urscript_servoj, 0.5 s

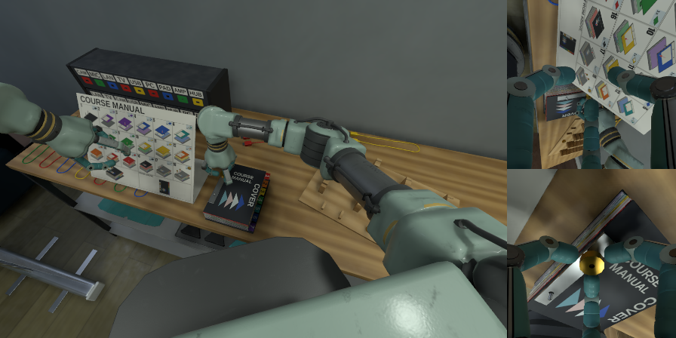R joints 68 9 -80 73 102 -109 -155, 539 -12 58, 0 0 -100, -31 -95 0, 31, tips 0 -23 132, 20 11 132, -20 12 133. L joints 83 58 -80 105 -115 80 36, 546 255 234, 30 -34 -89, 94 25 23, 40, tips 0 28 147, 24 -14 146, -24 -14 146. Torso joints 421. Base. Head -13 52. Camera 100 -15 649, 60 -14 -79, -23 -97 0
servoj([1.1805, 0.1601, -1.3925, 1.2782, 1.7762, -1.9007, -2.7010]) # right
rq_move(200) # right
set_thumb([0.000, -0.023, 0.132]) # right
set_index([0.020, 0.011, 0.132]) # right
set_middle([-0.020, 0.012, 0.133]) # right
servoj([1.4494, 1.0198, -1.3923, 1.8376, -2.0052, 1.4039, 0.6222]) # left
rq_move(183) # left
set_thumb([0.000, 0.028, 0.147]) # left
set_index([0.024, -0.014, 0.146]) # left
set_middle([-0.024, -0.014, 0.146]) # left
set_torso([0.421])
set_base([0.000, 0.000, 0.0000])
set_head([-0.2281, 0.9086])

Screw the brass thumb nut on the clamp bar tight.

servoj([1.1797, 0.1618, -1.3906, 1.2803, 1.7747, -1.8979, -2.7043]) # right
rq_move(219) # right
set_thumb([0.000, -0.019, 0.133]) # right
set_index([0.015, 0.009, 0.132]) # right
set_middle([-0.015, 0.008, 0.132]) # right
rq_move(182) # left
set_index([0.024, -0.014, 0.147]) # left
set_middle([-0.024, -0.014, 0.147]) # left
set_base([0.000, 0.000, 0.0002])
